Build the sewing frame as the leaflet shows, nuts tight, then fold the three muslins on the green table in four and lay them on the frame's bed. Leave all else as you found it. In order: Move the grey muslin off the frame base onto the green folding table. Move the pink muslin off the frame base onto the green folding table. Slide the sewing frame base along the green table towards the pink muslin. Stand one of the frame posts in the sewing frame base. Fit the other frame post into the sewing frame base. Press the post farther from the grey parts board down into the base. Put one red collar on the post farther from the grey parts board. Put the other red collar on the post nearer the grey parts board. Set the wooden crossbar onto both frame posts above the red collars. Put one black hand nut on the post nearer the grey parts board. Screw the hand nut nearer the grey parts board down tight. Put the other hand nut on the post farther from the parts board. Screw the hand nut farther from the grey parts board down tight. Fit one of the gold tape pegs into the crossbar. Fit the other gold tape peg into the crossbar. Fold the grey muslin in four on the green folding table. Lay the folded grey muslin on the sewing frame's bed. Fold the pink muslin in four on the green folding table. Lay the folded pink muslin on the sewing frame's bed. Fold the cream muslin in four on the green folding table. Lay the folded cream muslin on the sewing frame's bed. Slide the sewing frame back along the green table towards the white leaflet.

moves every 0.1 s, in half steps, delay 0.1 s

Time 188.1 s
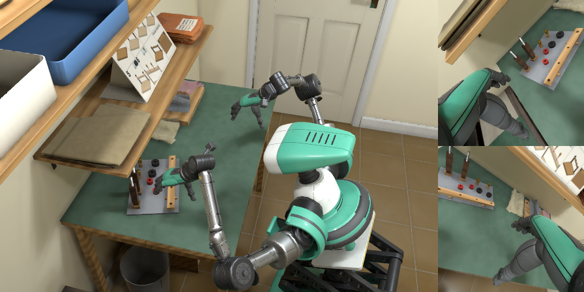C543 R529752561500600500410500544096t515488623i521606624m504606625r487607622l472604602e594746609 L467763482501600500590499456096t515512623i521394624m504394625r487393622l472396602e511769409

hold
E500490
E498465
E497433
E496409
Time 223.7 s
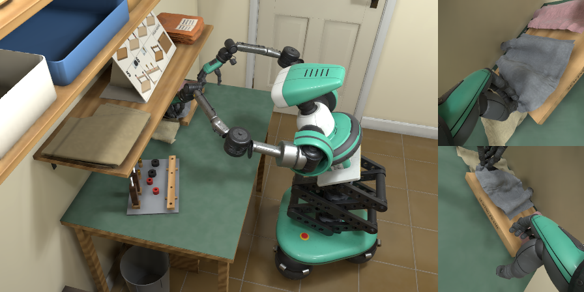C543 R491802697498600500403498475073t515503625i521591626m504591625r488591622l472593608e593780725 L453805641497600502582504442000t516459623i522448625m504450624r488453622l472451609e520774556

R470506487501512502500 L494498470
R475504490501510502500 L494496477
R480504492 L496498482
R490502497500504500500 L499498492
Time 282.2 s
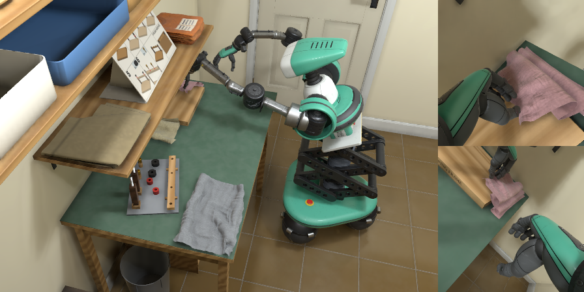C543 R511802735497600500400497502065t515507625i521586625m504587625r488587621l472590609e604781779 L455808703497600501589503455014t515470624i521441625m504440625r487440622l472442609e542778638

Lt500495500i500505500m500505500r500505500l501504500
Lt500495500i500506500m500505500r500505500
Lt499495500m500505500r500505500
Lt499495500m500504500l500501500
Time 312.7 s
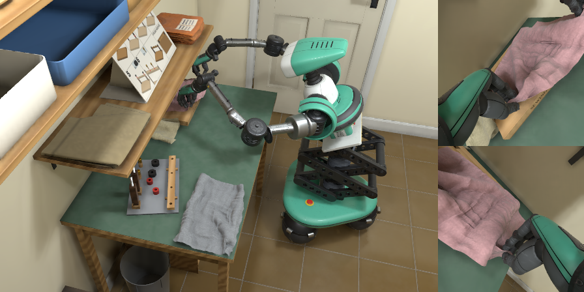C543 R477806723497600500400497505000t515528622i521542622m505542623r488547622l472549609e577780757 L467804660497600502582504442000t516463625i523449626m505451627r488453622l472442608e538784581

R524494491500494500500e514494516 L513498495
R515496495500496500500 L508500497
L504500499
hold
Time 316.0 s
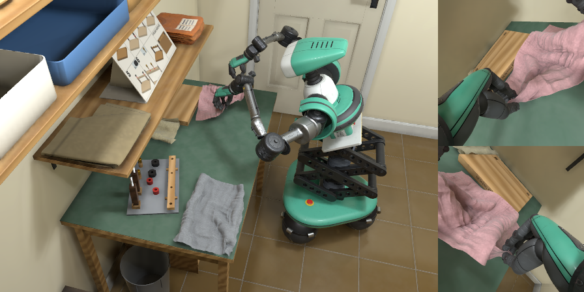C543 R525799707496600500400496500000t515528622i521542622m505542623r488547622l472549609e598776775 L509799650496600502582504442000t516463625i523449626m505451627r488453622l472442608e553783557

R504498499
hold
hold
hold
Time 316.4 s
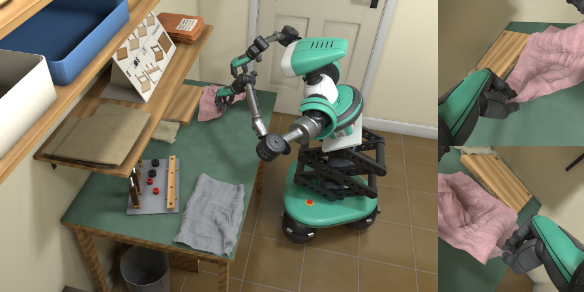C543 R526799706496600500400496500000t515528622i521542622m505542623r488547622l472549609e598776775 L511799650497600502582504442000t516463625i523449626m505451627r488453622l472442608e554783557

hold
R502492499 L502492499
R504480499e497502497 L504480501e499496504
R504464499501500502500e497496492 L504464501501500502500e502488506
R504452499e503482490 L504452499e508472505
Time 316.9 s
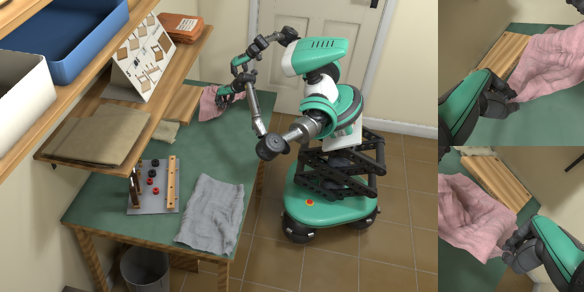C543 R526796706496600500400496500000t515528622i521542622m505542623r488547622l472549609e598776774 L511796650496600502581504442000t516463625i523449626m505451627r488453622l472442608e553782557

R504448499501500502500e506472487 L506448498e509464507
R502440499e508466486 L502440499e510460509
R500440500e508462486 L500440500501500502500e510458509
R500448500e509462488 L500448500e511458507
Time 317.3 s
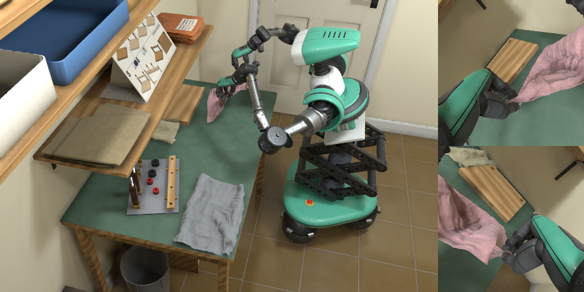C543 R527784706495600500400495500000t515528622i521542622m505542623r488547622l472549609e598770772 L512784649496600502581505442000t516463625i523449626m505451627r488453622l472442608e555775559

R500458500e511466490 L500460500e512462504
R500460500e514464491 L500460500e513460506
R500458500e513460489 L500456500e515456505
R502456499e513460489 L502456499e515456505
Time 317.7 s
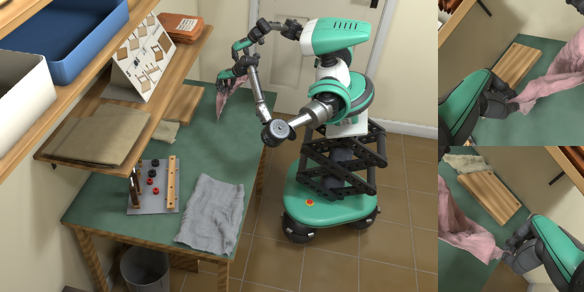C543 R527775706495600500400495500000t515528622i521542622m505542623r488547622l472549609e600762769 L512774649495600503581505442000t516463625i523449626m505451627r488453622l472442608e557767561

R500454500e512462487 L500456500e513458506
R498456501e512462487 L500456500e513456506
R498456501e512462487 L498456501e512458508
R500460500e512462487 L500458500e512460508
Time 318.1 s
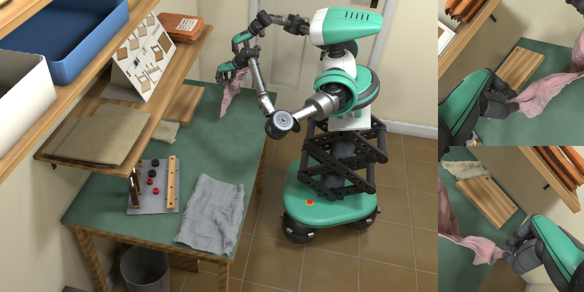C543 R527765706495600501400495500000t515528622i521542622m505542623r488547622l472549609e603754767 L512765649495600503581505442000t516463625i523449626m505451627r488453622l472442608e560758562

R500458500e510464488 L500458500e512460508
R499462498e508468486 L500460500500500500500e510464509
R498464501e507474485 L498464501499500498500e509468512
R498470501e509478484 L497470499e511472511
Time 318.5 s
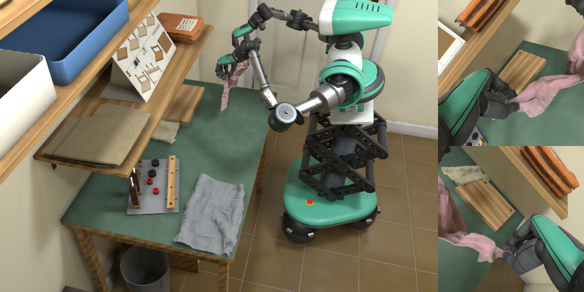C543 R527757706495600501400495500000t515528622i521542622m505542623r488547622l472549609e605747764 L511757650496600503581505442000t516463625i523449626m505451627r488453622l472442608e562750563

R498478501499500498500e508484486 L498480501e510478509
Re502500489 Le505496509
R498502501 L498502501
hold
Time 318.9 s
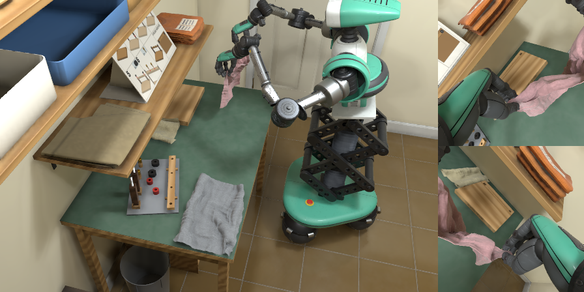C543 R527754706497600500400497500000t515528622i521542622m505542623r488547622l472549609e606744761 L511754650496600502582504442000t516463625i523449626m505451627r488453622l472442608e564746565

hold
L502494499
L504494499500500500500
hold
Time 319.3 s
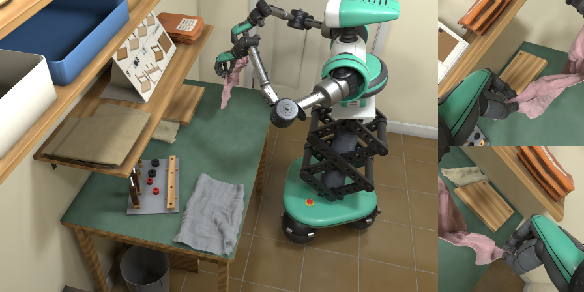C543 R526754706497600500400497500000t515528622i521542622m505542623r488547622l472549609e606745761 L511754650496600502582504442000t516463625i523449626m505451627r488453622l472442608e564747566

hold
hold
hold
hold
